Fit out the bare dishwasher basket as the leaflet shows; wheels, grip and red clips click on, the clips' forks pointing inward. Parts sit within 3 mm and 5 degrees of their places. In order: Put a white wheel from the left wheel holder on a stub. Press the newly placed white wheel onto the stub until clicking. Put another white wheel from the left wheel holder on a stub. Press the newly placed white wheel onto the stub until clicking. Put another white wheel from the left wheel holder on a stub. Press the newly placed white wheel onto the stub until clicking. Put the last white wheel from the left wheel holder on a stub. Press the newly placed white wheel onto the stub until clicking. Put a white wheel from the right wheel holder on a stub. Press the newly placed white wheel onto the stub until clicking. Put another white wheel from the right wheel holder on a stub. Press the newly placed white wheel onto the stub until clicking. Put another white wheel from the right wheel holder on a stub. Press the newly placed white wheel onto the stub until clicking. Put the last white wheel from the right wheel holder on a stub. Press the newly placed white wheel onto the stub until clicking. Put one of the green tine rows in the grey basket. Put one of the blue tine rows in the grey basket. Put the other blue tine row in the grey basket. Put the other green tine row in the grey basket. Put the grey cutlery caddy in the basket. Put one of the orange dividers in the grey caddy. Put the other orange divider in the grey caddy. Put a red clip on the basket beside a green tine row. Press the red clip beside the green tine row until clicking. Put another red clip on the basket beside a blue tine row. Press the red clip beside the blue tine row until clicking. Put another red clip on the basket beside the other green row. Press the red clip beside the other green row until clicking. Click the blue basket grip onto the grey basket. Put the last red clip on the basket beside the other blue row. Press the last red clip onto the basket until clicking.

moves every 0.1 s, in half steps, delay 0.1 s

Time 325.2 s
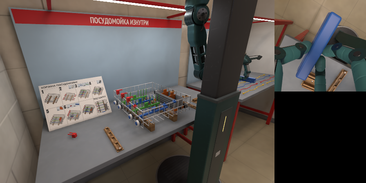C520 R687558479519597485414509449016t500475654i510506649m489506649e609544471

Ri489487491m511486490
Rt500528485i489487491m511486490
Ri490487491m511486490
Ri490487491m511486490 B499500501
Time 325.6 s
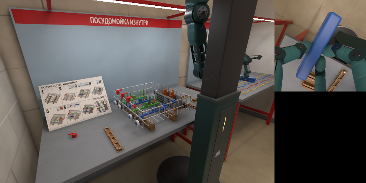C520 R687558479519597485414509449016t500475654i510506649m489506649e609544471

Ri490487491m511486490 B495500507
Ri490487491m511486490 B485500518
Ri490487492m511486491 B474499533
R502500494i490487492m511486491 B463499546
